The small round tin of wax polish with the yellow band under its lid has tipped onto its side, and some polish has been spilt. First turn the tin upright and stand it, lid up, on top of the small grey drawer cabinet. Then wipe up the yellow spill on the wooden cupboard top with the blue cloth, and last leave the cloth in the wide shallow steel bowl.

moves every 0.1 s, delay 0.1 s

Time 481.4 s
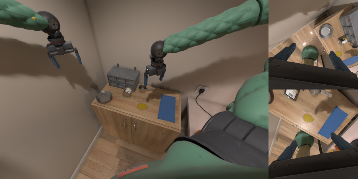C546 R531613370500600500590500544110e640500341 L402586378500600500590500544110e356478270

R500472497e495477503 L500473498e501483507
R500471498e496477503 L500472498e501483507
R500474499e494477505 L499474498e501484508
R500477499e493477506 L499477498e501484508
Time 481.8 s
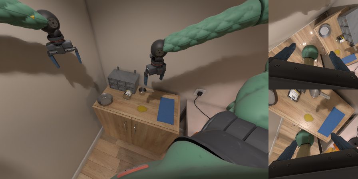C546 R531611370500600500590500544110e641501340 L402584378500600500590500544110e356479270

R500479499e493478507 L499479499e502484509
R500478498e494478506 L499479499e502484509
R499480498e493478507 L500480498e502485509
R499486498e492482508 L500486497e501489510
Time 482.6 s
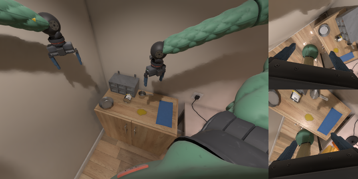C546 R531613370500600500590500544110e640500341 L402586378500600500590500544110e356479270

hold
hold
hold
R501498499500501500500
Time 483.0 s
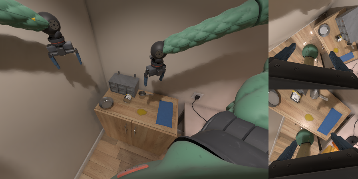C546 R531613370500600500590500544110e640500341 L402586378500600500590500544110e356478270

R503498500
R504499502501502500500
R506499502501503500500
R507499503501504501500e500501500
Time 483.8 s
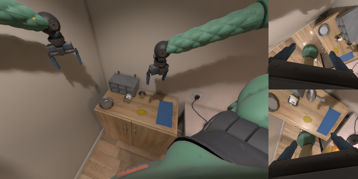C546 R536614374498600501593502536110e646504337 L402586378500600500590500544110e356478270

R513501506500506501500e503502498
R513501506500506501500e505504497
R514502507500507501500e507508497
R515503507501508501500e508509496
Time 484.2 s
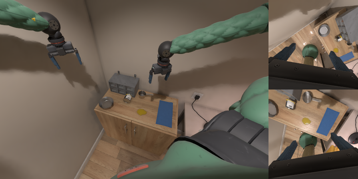C546 R541615376496600501596503529110e649505334 L402586378500600500590500544110e356478270

R516503507501508502500e508509495
R517504506500508502500
R517505506500508502500
R516507506500509502500
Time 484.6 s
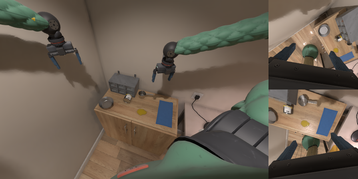C546 R547617380494600502598506518110e655510329 L402586378500600500590500544110e356479270

R516508506500509502500
R516509505500509502500
R516510504499510503500e510520495
R515512504499510503500e512524495
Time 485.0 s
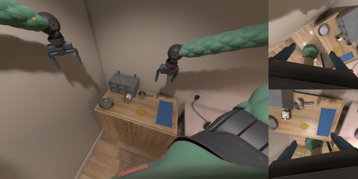C546 R553621383490600503599509505110e660516325 L401586378500600500590500544110e356479270

R514514504499509503500e512528496
R513515503499509503500e510530497
R511516503498509503500e510535498
R508517503498509503500e510540499
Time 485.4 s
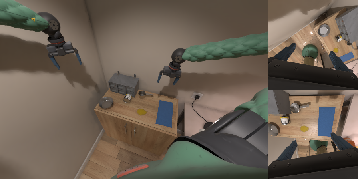C546 R559628386485599502598515489110e666526320 L401586378500600500590500544110e355479270

R505520502498509504500e510544499
R503521501498508504500e510547499
R501522500498508503500e506548502
R498523500497507503500e505550503
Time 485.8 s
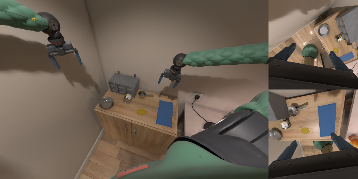C546 R561638387480598501595519477110e669538319 L401586378500600500590500544110e355479270

R495524499497507504500e503551503
R493524500497507504500e501551505
R490524500497506503500
R486526499497506503500
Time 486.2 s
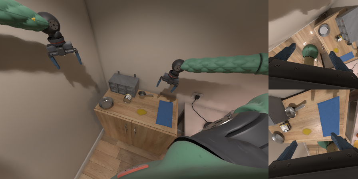C546 R558648388475597498591523467110e670553320 L401586378500600500590500544110e355479270

R483526499497505503500
R480525499497505503500e490544513
R478524498497504502500e488540515
R474525499497504502500e484539519
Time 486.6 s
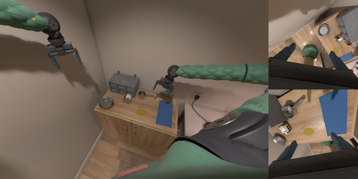C546 R553658388471596495588524460110e669564322 L401586378500600500590500544110e355479270

R471526498496503502500e482541520
R471523498497503502500e481534520
R470522497497502501500e479531522
R469519497497501501500e478529522
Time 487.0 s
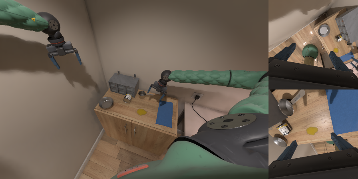C546 R541669388469595492586525455110e663577329 L401586378500600500590500544110e356479270

R467519497e475528524
R467518497498501500500e474523525
R466516497498500499500e472522526
R466514497e470519527
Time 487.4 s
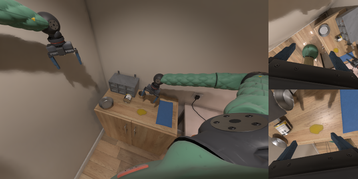C546 R526678387468594488585523453110e652588340 L402586378500600500590500544110e356479270

R467513498499499499500e469516527
R468512498500499498500e469512527
R468511498500499498500e467511527
R468510498500499497500e466508528
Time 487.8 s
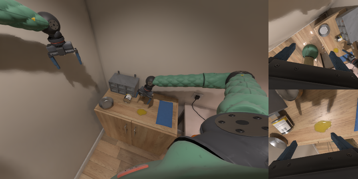C546 R514683386470595487586521454110e644591347 L402586377500600500590500544110e356478269

R470508499501498497500e466503528
R472507500502498497500e467501526
R474506500502498497500e466501525
R475505501502498496500e466498525
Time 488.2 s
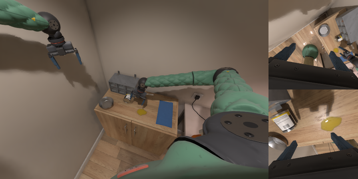C546 R501688387475596487589517457110e629592359 L402586377500600500590500544110e356478269

R477504502502498496500e465495525
R479502503503498496500e466494523
R481502504503498495500e468491522
R483501505504498495500e467490521
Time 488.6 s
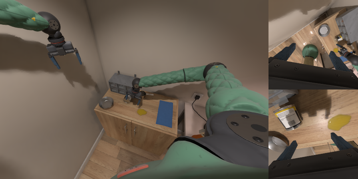C546 R493689388480597489591514460110e620589366 L402586377500600500590500544110e357478269

R484500506504498495500e468488520
R486499506504499496500e469488518
R488499507504499496500e470487517
R489498508505498495500e471486516
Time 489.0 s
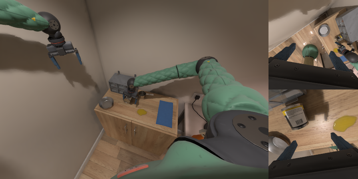C546 R487690391487599495592510463110e607582375 L402586377500600500590500544110e357478269

R491497509505498495500e471486515
R492496509504499496500e471485514
R494496510504499496500e474486512
R494495510505499496500e475486511
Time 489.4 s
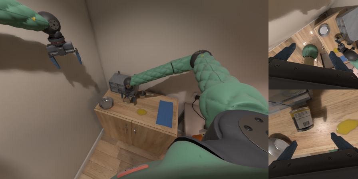C546 R484690396494600501594506465110e598575380 L402586377500600500590500544110e357478269

R495495510505499496500e475487510
R496495510505499496500e477487509
R497495510504500496500e478489508
R498494509504500497500e480489507
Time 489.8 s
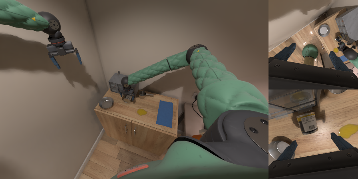C546 R482688401499600507594503466110e591568383 L402586377500600500590500544110e357478269

R498494508504500497500e481490506
R499494509504499497500e480490506
R499495507503499497500e482493505
R500495507503500498500e485495504
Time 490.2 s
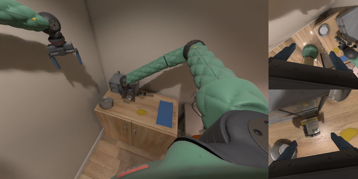C546 R482687404502599512594502467110e587564384 L403586377500600500590500544110e357478269

R499494506503500498500e485494504
R500496505502500498500e484497504
R499495504502500499500e488497503
R500496503502500499500e490499502
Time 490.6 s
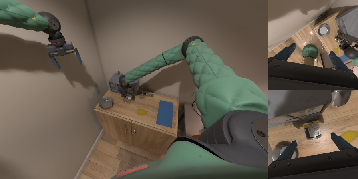C546 R482686407505599515594500467110e584560385 L403586377500600500590500544110e357478269

R500497501e490501502 Le501508510
hold
hold
hold
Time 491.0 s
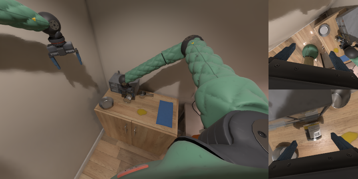C546 R482685408505599516594500467110e583559385 L403586377500600500590500544110e357478269

hold
hold
hold
hold
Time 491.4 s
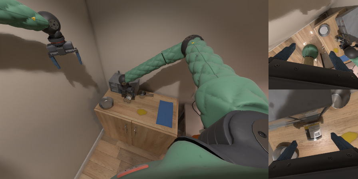C546 R482685408505599516594500467110e583559386 L403586377500600500590500544110e357478269

R500497498
R499496498
hold
R500498498
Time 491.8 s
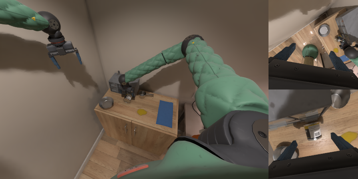C546 R482684408505599516594500467110e583558385 L403586377500600500590500544110e357478269

hold
hold
R500508501
R501519503
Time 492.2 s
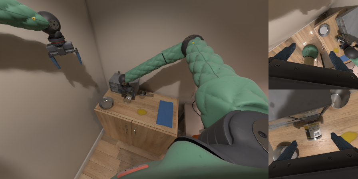C546 R482686408505599516594500467110e583559386 L403586377500600500590500544110e357478269

R502531504e491533500
R503537506e491539499
R503539505e488536499
R502533505
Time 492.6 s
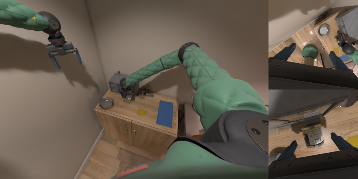C546 R483698410506599516594500467110e582568385 L403586377500600500590500544110e357478269

R501524503
R501517501
R500508499
hold
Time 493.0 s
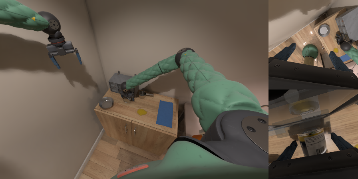C546 R483709412506599516594500467110e579576385 L403586377500600500590500544110e357478269

hold
hold
R500498499500500500460
R500498499500500500460
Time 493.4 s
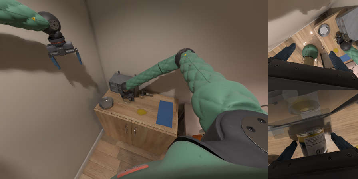C546 R483709412505599516594500467110e579577385 L403586377500600500590500544110e357478269

R500498499500500500460
R500498499500500500460
R500498499500500500460
R500499498500500500490
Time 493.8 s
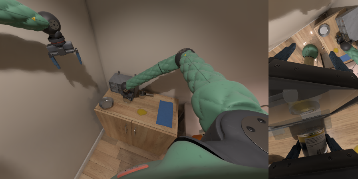C546 R483709412505599516594500467073e579577385 L403586377500600500590500544110e357478269

R500499498500500500490
R500499498500500500490
hold
hold
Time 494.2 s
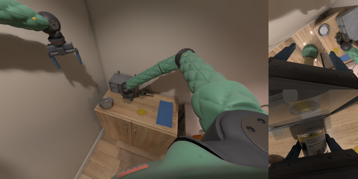C546 R483709412505599516594500467073e580577385 L403586377500600500590500544110e357478269

R499493497502500499500
R498483495506500498500
R497470493511499496500e490486504
R497461492516499494500e487481505
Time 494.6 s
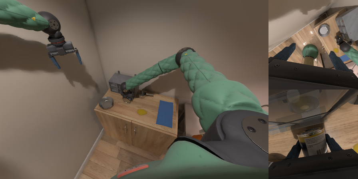C546 R483704410508597524595501468073e579573385 L403586377500600500590500544110e357478268

R496459493519500494500e484482505
R497464496519500494500e489499502
R497469499519500493500e490508501
R499474501519500493500
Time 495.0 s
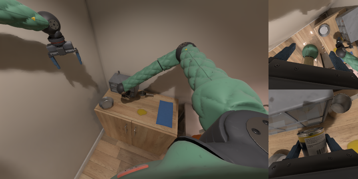C546 R482690410516587547595500468073e578569386 L403586377500600500590500544110e357478269

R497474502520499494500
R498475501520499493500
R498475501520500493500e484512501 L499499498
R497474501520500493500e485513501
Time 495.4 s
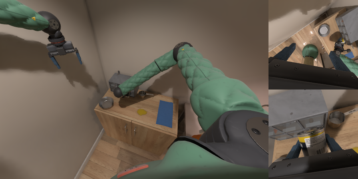C546 R482681410521571567595501469073e573569387 L403586377500600500590500544110e357478269

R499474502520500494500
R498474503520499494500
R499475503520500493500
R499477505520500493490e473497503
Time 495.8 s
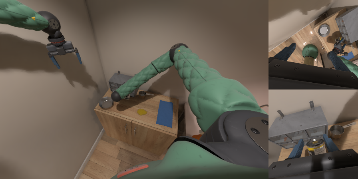C546 R481671412526548584595501470063e568571387 L403586377500600500590500544110e357478269

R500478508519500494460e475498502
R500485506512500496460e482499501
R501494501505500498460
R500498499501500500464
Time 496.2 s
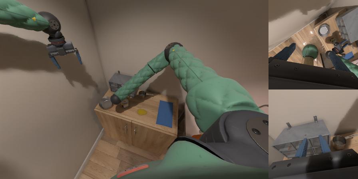C546 R481665415528528592595501470026e561569388 L403586377500600500590500544110e358478269

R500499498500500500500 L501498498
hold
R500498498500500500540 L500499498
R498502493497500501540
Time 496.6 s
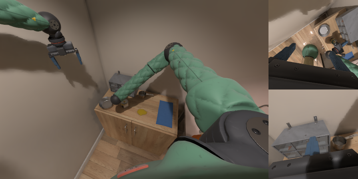C546 R481665415528528592595501470000e560569388 L403586377500600500590500544110e357478269

R496506486493500502540
R493512475488501504540
R490516466484501505540e499514498
R489524460482501506540e496516498
